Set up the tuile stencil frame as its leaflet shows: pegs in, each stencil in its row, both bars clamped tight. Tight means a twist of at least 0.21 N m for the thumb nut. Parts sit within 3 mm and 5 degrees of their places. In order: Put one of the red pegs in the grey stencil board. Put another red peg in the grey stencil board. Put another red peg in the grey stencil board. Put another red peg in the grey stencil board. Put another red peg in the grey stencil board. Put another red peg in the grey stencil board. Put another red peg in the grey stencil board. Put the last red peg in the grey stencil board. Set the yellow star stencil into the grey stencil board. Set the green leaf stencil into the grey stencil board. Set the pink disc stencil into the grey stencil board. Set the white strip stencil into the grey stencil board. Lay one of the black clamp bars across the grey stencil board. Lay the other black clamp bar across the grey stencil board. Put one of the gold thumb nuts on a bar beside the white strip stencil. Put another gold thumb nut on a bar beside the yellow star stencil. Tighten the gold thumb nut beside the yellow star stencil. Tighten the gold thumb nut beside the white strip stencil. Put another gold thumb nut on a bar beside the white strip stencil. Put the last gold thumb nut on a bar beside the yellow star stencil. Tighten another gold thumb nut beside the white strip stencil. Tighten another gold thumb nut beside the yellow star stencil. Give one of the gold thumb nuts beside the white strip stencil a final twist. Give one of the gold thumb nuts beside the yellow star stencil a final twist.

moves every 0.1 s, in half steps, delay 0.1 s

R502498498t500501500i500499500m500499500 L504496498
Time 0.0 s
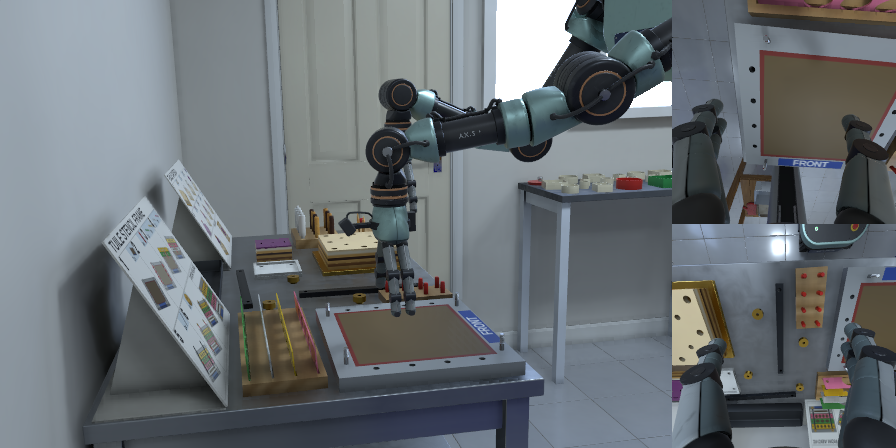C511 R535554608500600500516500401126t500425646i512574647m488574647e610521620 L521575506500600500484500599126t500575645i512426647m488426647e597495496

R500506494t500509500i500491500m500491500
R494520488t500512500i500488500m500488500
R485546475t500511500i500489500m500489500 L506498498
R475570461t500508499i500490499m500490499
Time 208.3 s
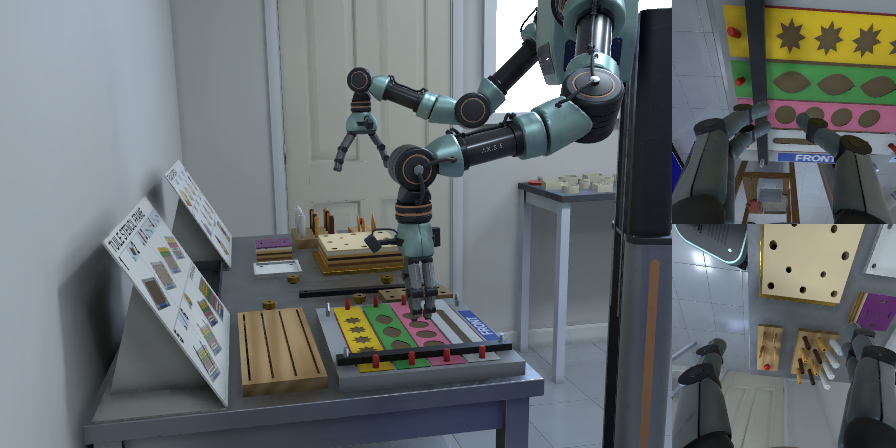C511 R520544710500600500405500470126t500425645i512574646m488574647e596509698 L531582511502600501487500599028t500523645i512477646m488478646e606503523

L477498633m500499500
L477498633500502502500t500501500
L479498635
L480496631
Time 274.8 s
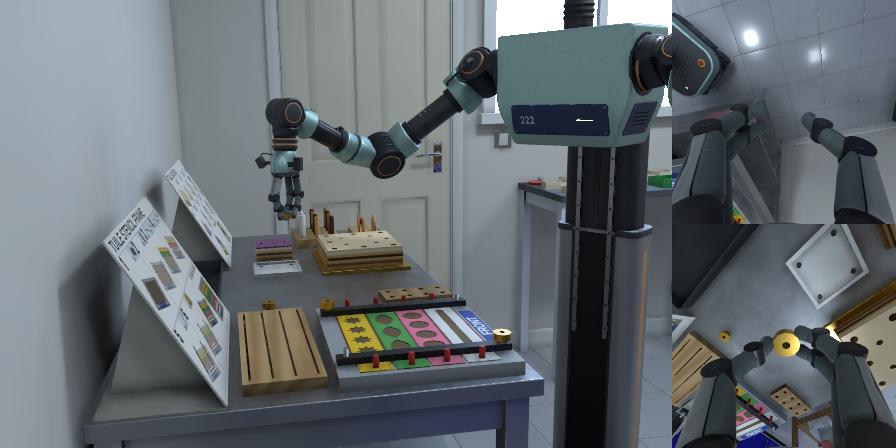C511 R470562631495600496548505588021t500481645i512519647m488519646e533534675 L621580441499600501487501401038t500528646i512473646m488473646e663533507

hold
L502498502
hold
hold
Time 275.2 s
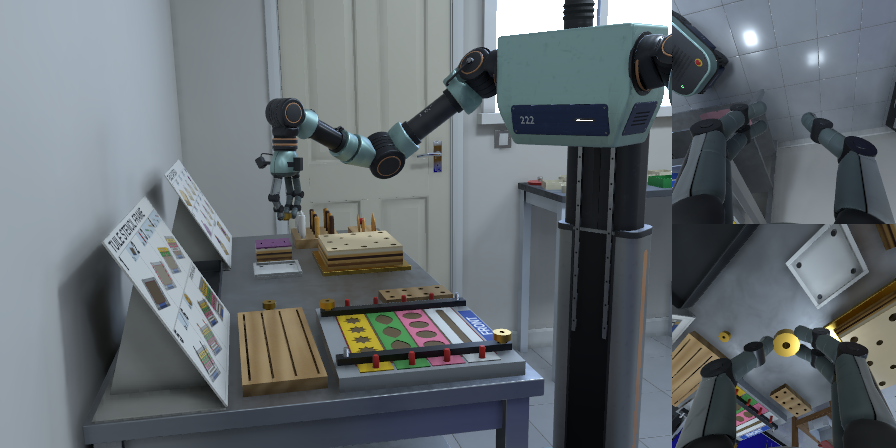C511 R469562631496600496548505588021t500481645i512519647m488519646e533534675 L623580438500600500490500400038t500528646i512473646m488473646e663531506

hold
B500500498
B500500493
B500501485
B500502476
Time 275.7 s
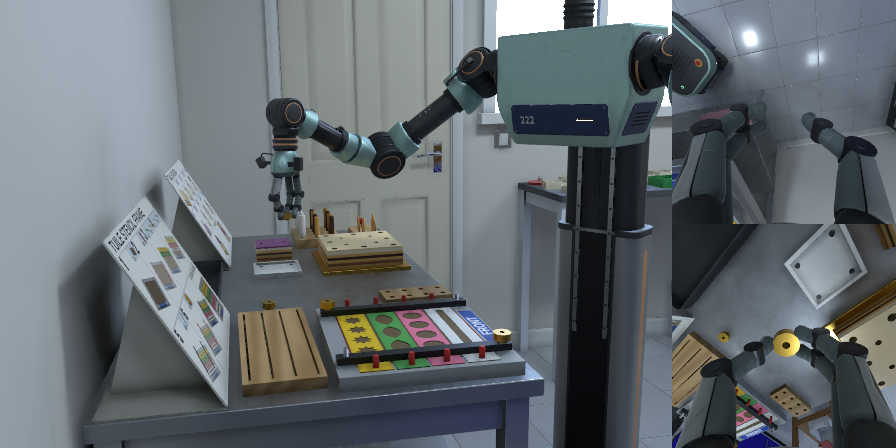C511 R470562632495600496549505587021t500481645i512519647m488519646e533534676 L622580438500600500489500401038t500528646i512473646m488473646e663532506

B499502467
B499502460
B499502452
B500503445
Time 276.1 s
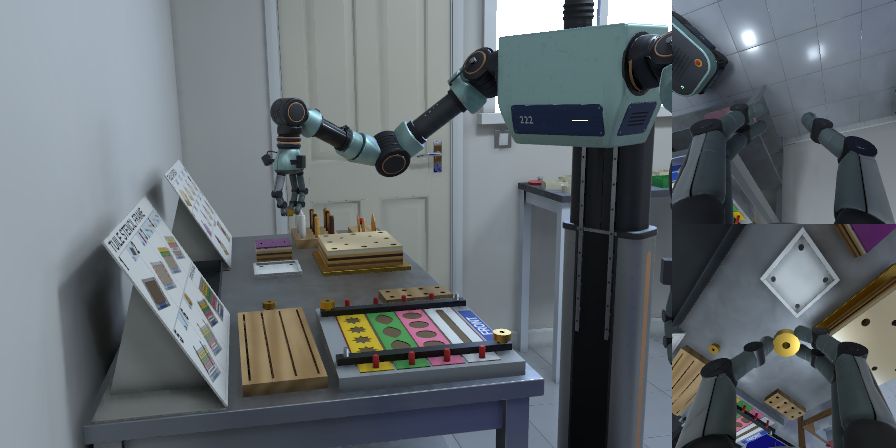C511 R471562647495600497556505583021t500481645i512519647m488519646e539534685 L606580441500600500480500402038t500528646i512473646m488473646e653532505

B500503438
B499504434
B499504428
B499504425
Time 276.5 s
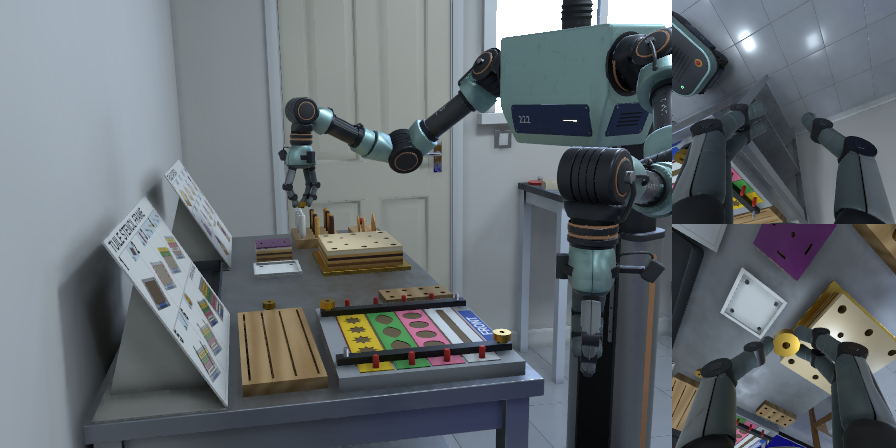C511 R478562677495600498570505572021t500481645i512519647m488519646e552534703 L574580450500600500464500407038t500528646i512473646m488473646e632532505

B500504421
B499505417
B499505414
B499505415
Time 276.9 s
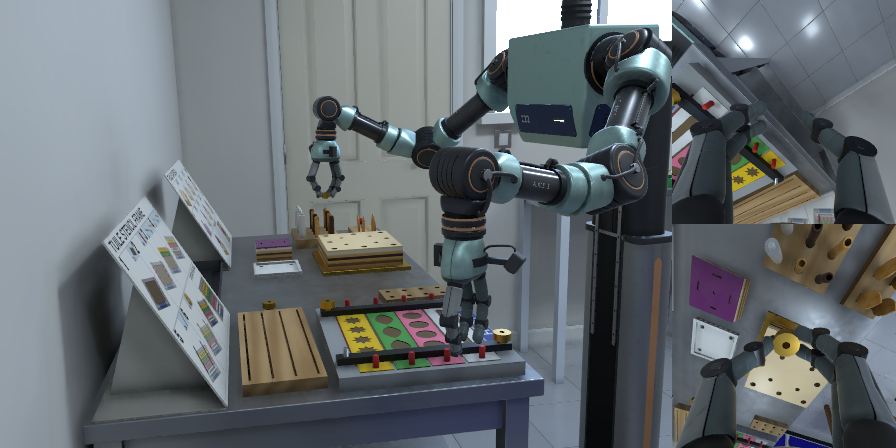C511 R496562713494600499584505554021t500481645i512519647m488519646e573534721 L537580470500600500443500418038t500528646i512473646m488473646e606531510

B499505413
B499505412
B499504416
B500504419
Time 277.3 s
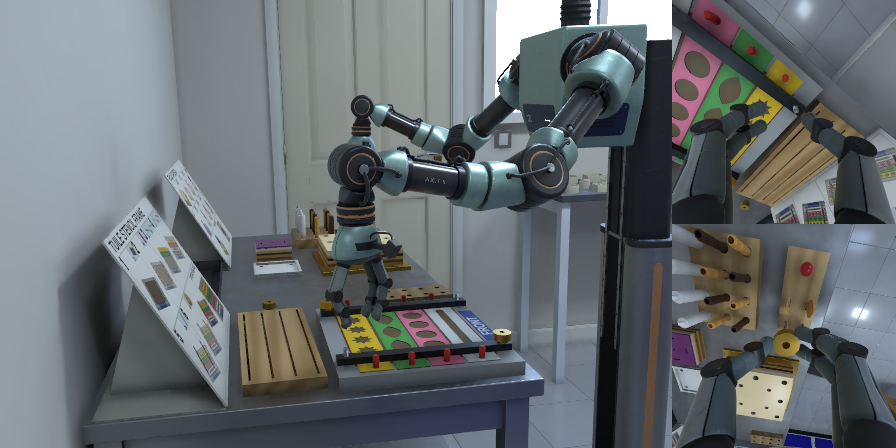C511 R523562746494600500595506531021t500481645i512519647m488519646e600534735 L503580501500600500424500434038t500528646i512473646m488473646e579532523

B500504420
B499505424
B499504428
B499504433
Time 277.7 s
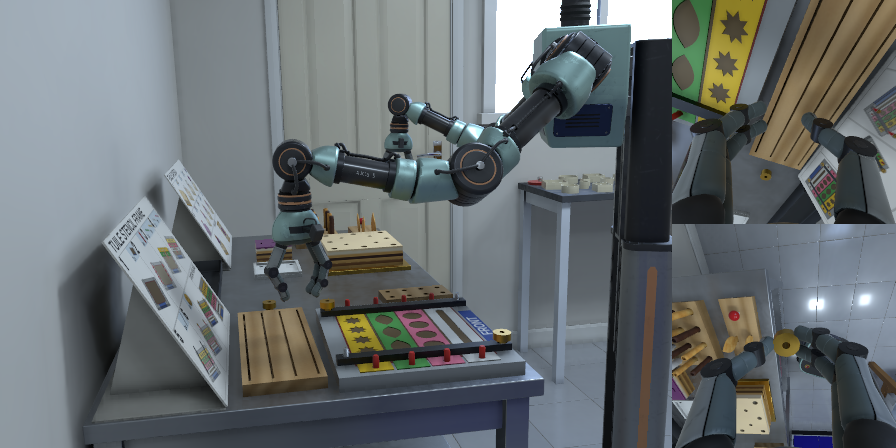C511 R555562770494600501599506509021t500481645i512519647m488519646e627534742 L479580536500600500412500453038t500528646i512473646m488473646e558531540

B500503440
B499503447
B499502454
B499502461
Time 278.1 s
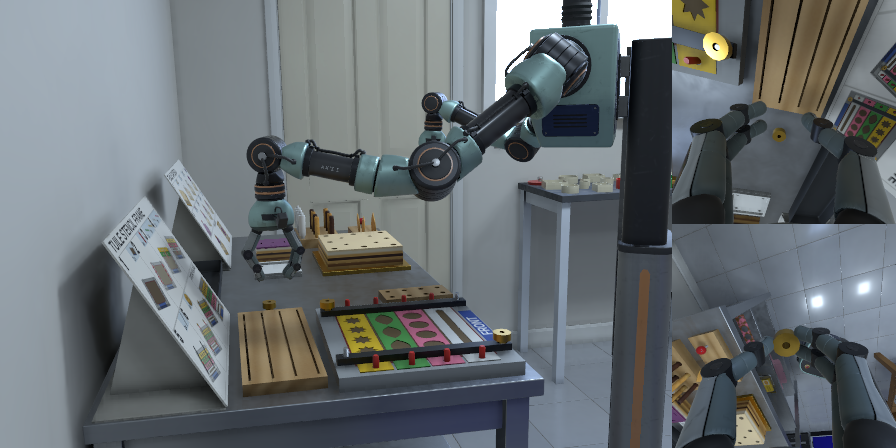C511 R583562783495600503599506491021t500481645i512519647m488519646e649534743 L467580566500600500405500470038t500528646i512473646m488473646e545532556

B500502469
B500502477
B500501486
L502500498502500500500
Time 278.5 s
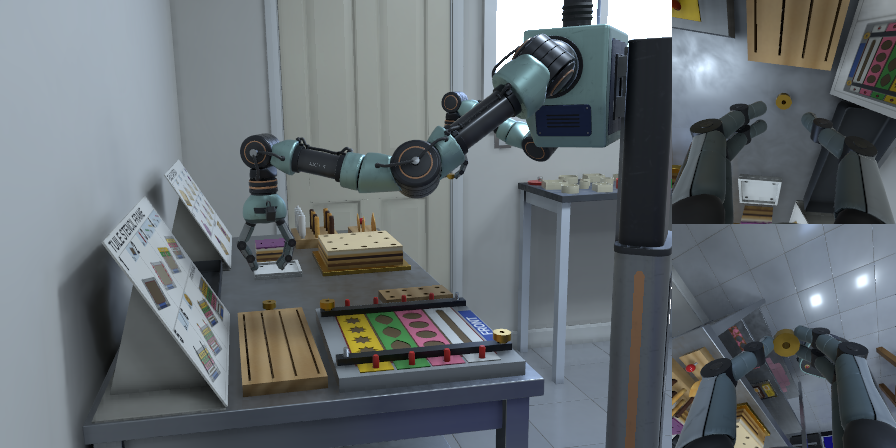C511 R599562788495600503598506481021t500481645i512519647m488519646e660534741 L462580583500600500402500479038t500528646i512473646m488473646e540532565

L502498498
hold
hold
hold
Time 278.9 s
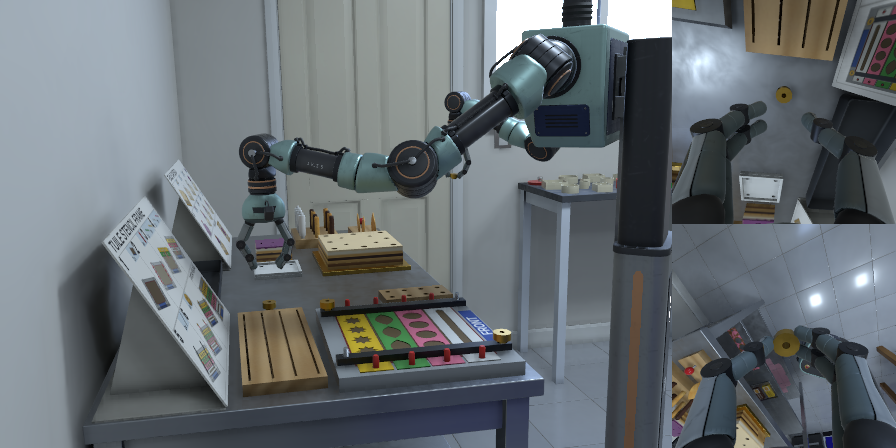C511 R601562789495600503598505480021t500481645i512519647m488519646e662534741 L462580585500600501402500480038t500528646i512473646m488473646e539532566

L502520498
L502546498
L502572498
L500586498
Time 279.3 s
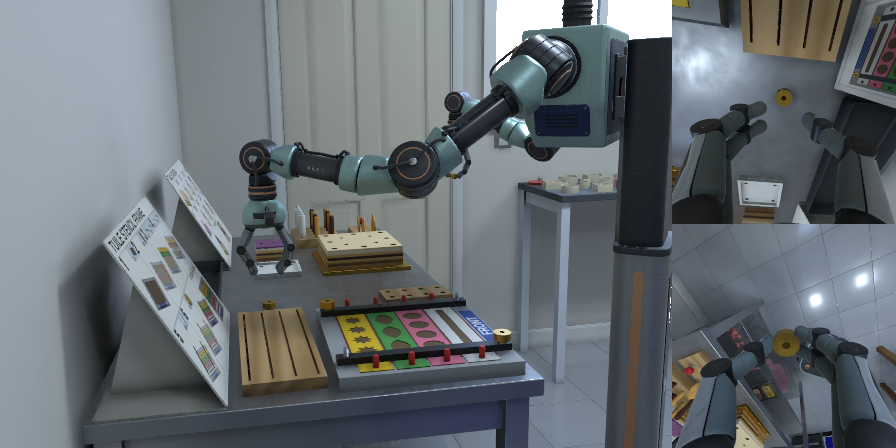C511 R601562789495600503598505480021t500481645i512519647m488519646e661534741 L462585585500600501402500480038t500528646i512473646m488473646e539532567

L502580498498502500500
L502558500
L502530498
hold
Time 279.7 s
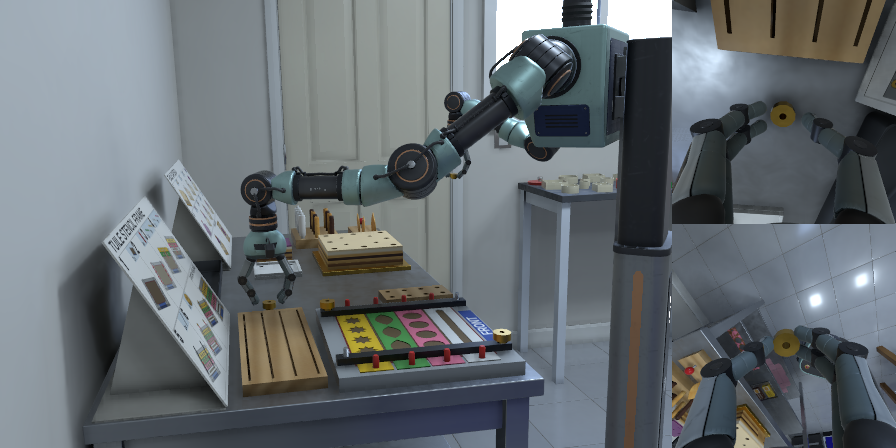C511 R600562789495600503598505480021t500481645i512519647m488519646e661534741 L462600585501600500402501481038t500528646i512473646m488473646e539533571

hold
hold
hold
L502498500
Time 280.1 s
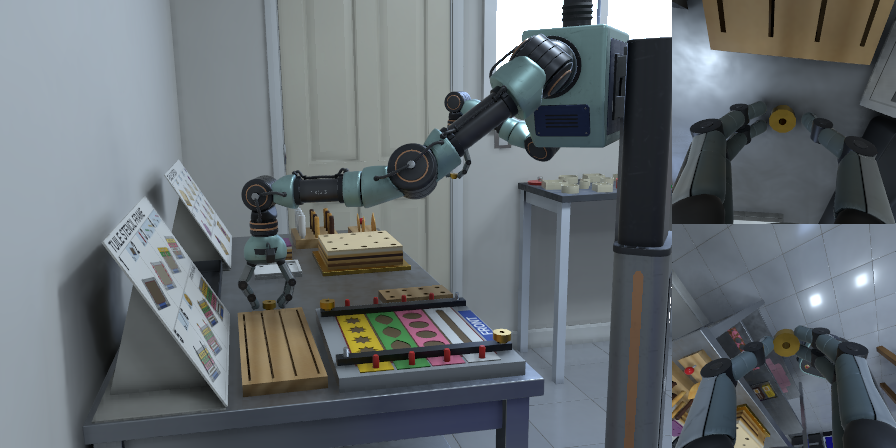C511 R601562789495600503598505480021t500481645i512519647m488519646e662534741 L462602584500600500402500481038t500528646i512473646m488473646e540533571

hold
L502498502
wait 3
Lt500491499i500508500m500508500
Lt500497499i500501500m500501500
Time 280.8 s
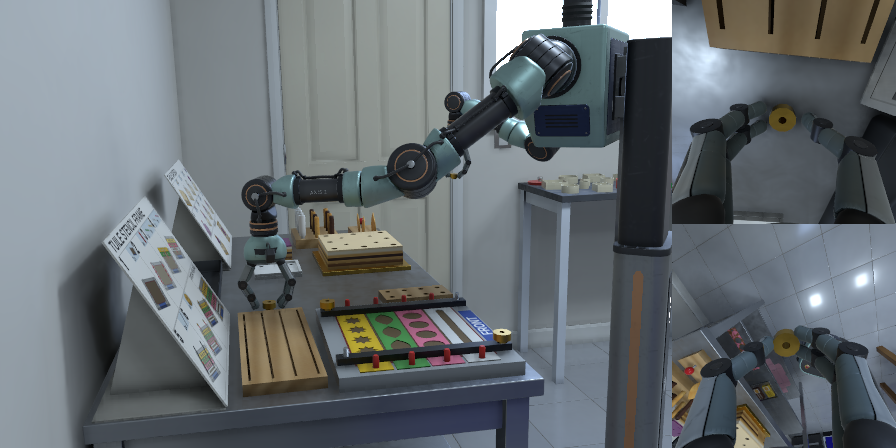C511 R600562789495600503598505480021t500481645i512519647m488519646e661534741 L461602585500600500402500481038t500528646i512473646m488473646e539533571

Lt500492498i500505499m500505499
Lt500496500i500505500m500504500
Li500504501
Lt500497501i500504501m500503501
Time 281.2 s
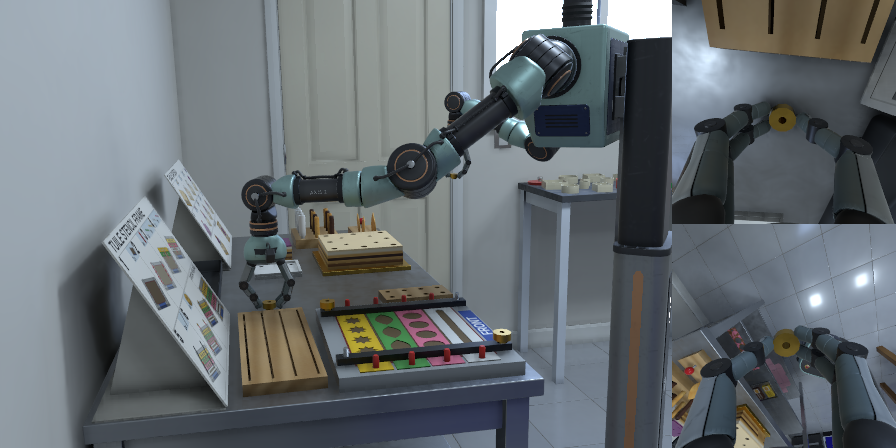C511 R600562789495600503598505480021t500481645i512519647m488519646e661534741 L461602585500600500402500481026t500521644i512478646m488478646e539533571

Lt500502501i500499500m500504501
L502498498t500495498i500505498m500503499
Lt500489496i500509497m500507497
Lt500487495i500510497m500508497
Lt500490497i500508498m500506498
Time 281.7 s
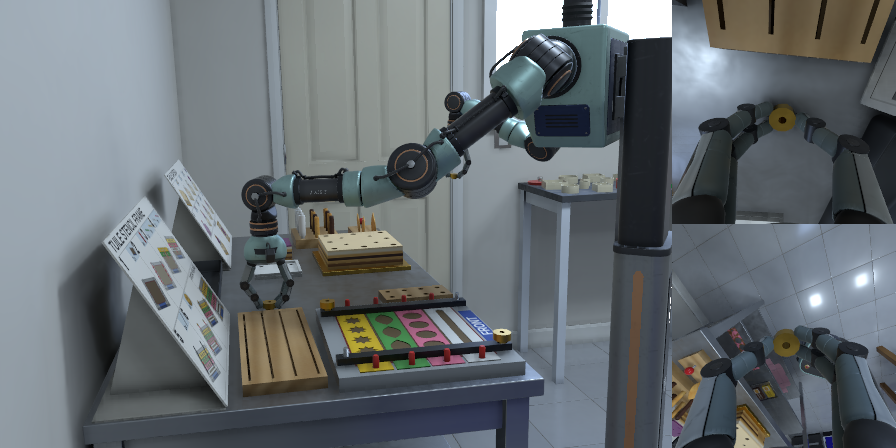C511 R601562789495600503598505480021t500481645i512519647m488519646e661534741 L462602585500600500402500481022t500520645i512480647m488481646e539533571

Li500509498m500507498
hold
Lt500490496i500509497
hold
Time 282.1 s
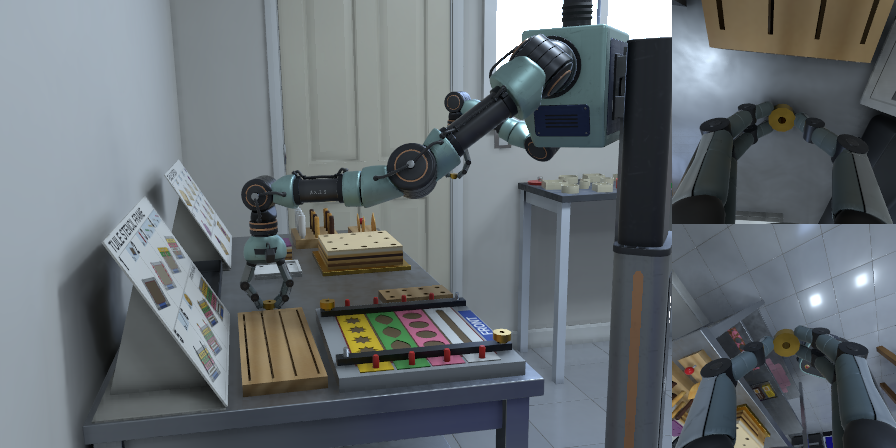C511 R600562789495600503598505480021t500481645i512519647m488519646e661534741 L461602585500600500402500481021t500519645i512481647m488481646e539533571

R498498496500492500500 L502486498t500489496m500508498
R492500492500478500500 L502466498i500509497m500508497
R480502485502458502500 L504438498500498502500t500489496i500510497
R469504479504434504500 L504412500500496500500
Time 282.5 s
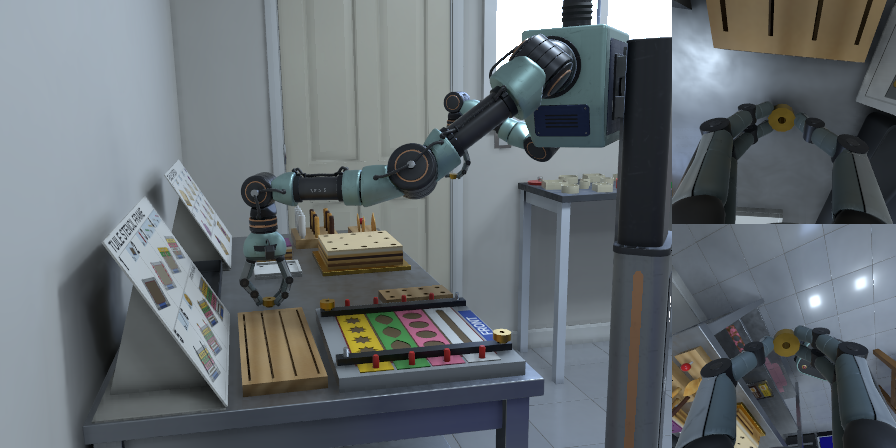C511 R599562788495600503599505487021t500481645i512519647m488519646e661535741 L461599585500600500402500481021t500519645i512481647m488481646e540533571

R459504473506416506500 L504408506500484500500t500487495i500511496m500509497
R453506470508406506500 L505426516502466500500t500486495i500512496m500510497
R453508470508404504500 L511458528502444500500
R455508470508404502500 L513480540500422500500
